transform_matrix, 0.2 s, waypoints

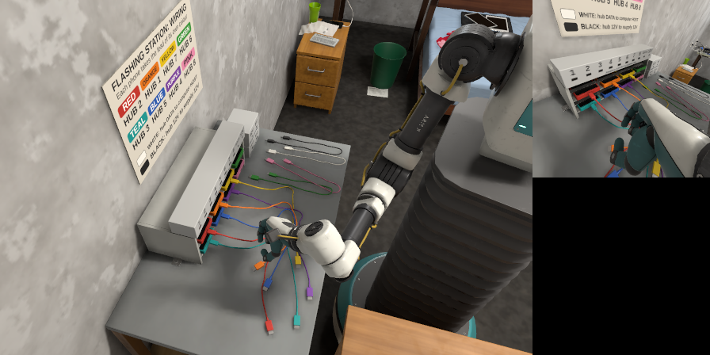R 407 -443 905, 35 -36 -87, -72 -69 -1, 11, tips 18 29 106, 18 66 108, 6 44 74, -10 40 66, -21 39 60. Base. Camera 830 -173 1768, -56 -33 -76, -52 86 0
matrix: 0.595 -0.724 0.349 0.407 -0.629 -0.690 -0.359 -0.443 0.500 -0.006 -0.866 0.905; gripper: 0.011; thumb: 0.018 0.029 0.106; index: 0.018 0.066 0.108; middle: 0.006 0.044 0.074; ring: -0.010 0.040 0.066; little: -0.021 0.039 0.060
base: 0.000 0.000 0.000

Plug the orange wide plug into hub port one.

matrix: 0.680 -0.604 0.416 0.389 -0.537 -0.796 -0.279 -0.437 0.500 -0.033 -0.865 0.902; thumb: 0.018 0.028 0.106; index: 0.017 0.065 0.108; ring: -0.010 0.041 0.066
base: 0.000 0.000 0.001
